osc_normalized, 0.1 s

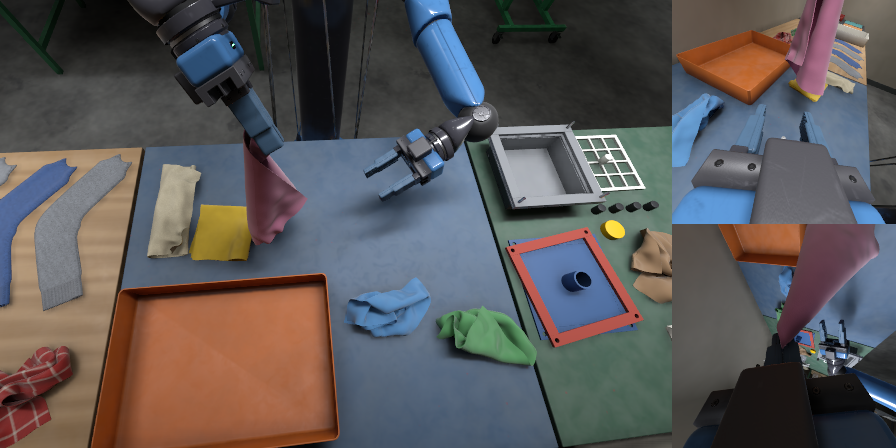R 486 -59 380, 43 50 -76, -84 -8 -53, 6. L 426 123 179, 44 -83 -34, -88 -47 0, 50. Base. Camera 738 10 704, -39 5 -92, 0 100 6

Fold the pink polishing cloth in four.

[0.000, 0.000, 0.000, 0.000, 0.000, 0.000, 0.99, 0.000, 0.000, 0.000, 0.000, 0.000, 0.000, -0.07, 0.000, 0.000, 0.000]
